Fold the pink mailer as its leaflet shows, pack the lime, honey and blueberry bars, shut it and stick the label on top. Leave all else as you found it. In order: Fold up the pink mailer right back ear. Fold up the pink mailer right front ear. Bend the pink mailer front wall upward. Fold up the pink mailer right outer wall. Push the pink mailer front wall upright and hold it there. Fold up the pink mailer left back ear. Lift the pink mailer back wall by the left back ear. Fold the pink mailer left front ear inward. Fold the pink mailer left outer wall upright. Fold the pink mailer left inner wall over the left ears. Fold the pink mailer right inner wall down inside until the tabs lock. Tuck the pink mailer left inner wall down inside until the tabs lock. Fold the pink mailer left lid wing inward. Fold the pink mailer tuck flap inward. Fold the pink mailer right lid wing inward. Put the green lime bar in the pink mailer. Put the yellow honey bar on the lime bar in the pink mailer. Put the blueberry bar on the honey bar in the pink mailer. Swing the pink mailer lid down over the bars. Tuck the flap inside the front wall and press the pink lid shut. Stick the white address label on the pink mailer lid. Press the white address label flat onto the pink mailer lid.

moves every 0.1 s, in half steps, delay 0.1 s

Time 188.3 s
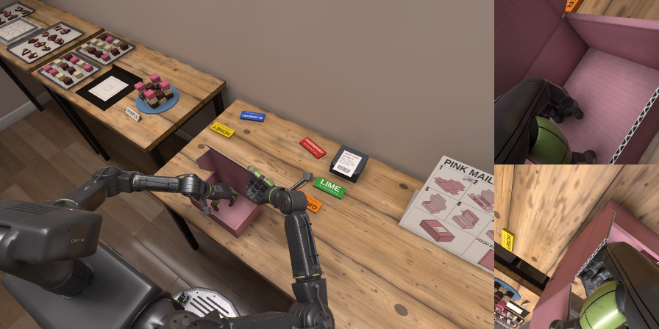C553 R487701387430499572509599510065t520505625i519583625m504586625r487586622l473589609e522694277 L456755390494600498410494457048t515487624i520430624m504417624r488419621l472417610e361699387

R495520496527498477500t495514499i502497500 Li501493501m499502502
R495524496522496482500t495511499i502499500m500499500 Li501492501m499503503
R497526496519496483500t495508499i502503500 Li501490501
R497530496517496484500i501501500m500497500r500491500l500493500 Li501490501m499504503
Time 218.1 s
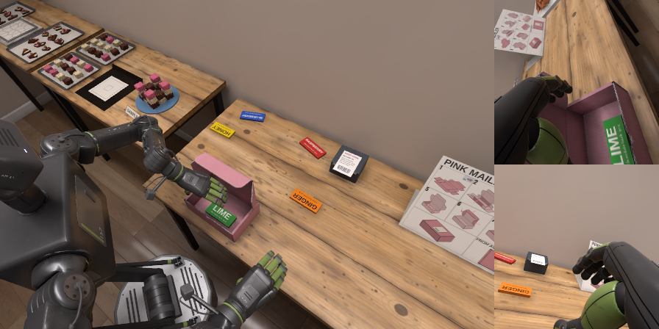C553 R495685306526577558569443545064t516507625i521586625m504586625r487586622l473589609e419647211 L445711374510599513407504538096t515521618i521385618m504381618r487383615l472387595e386690442

L491436500497488501500t500499501m499500500r500503502l500502502
L492418507498484499500t500497501i500503501m500501500e540448495
L492402516498480499500t500499501i500504502m500504503r500504502l500504503e537412511
L495410547498478499500t500497502e502398537
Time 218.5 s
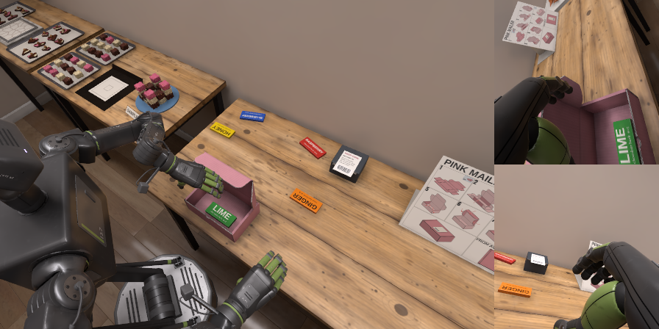C553 R495685306526577558569443545064t516507625i521586625m504586625r487586622l473589609e419647211 L444696374508599512404505528096t515521618i521385619m504383618r488385617l472388597e394683440

L497430574497478501500i500503502m500504503r500502502e468424547
L498462577496482500500t500497502m500503502e453470542
L501486567498486499500t500497501r500502501l500502501
L503500559500488500500t500498501i500501501m500502501
